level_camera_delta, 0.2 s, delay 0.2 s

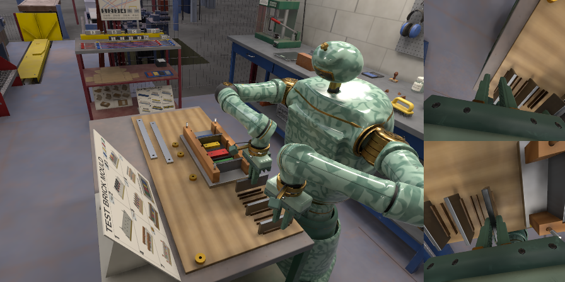R 177 618 721, 0 100 0, -39 0 92, 10. L 217 572 496, 1 100 0, -62 1 78, 19. Base. Camera 1564, 3 54 84, 100 -5 0

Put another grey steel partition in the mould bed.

R473429552500500500497 L516520552500522500500 B500500500
